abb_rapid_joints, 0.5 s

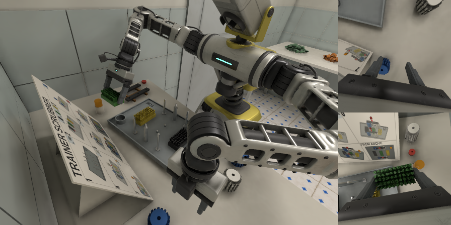R joints 121 62 -124 122 -105 57 51, 470 -240 120, 49 11 -87, 21 -98 0, 94. L joints 94 48 -90 90 -87 93 -125, 490 250 112, 0 0 -100, -22 98 0, 62. Torso joints 356. Base. Camera 664 355 511, -51 -60 -61, -79 61 7
T_ROB_R: MoveAbsJ [121.2,62.4,-124.3,121.6,-104.7,56.7,51.1], vmax, fine, tool0;
T_ROB_R: g_MoveTo 93.5;
T_ROB_L: MoveAbsJ [94.3,47.7,-90.4,90.0,-87.1,92.8,-125.0], vmax, fine, tool0;
T_ROB_L: g_MoveTo 62.2;
Set_torso [356.1];
Set_base [0.0,0.0,0.0];

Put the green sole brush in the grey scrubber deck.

T_ROB_R: MoveAbsJ [117.0,60.2,-120.9,127.2,-87.8,48.8,8.5], vmax, fine, tool0;
T_ROB_R: g_MoveTo 83.2;
T_ROB_L: MoveAbsJ [94.2,47.7,-90.4,90.0,-87.1,92.7,-125.0], vmax, fine, tool0;
Set_torso [357.1];
Set_base [-0.2,0.0,0.0];
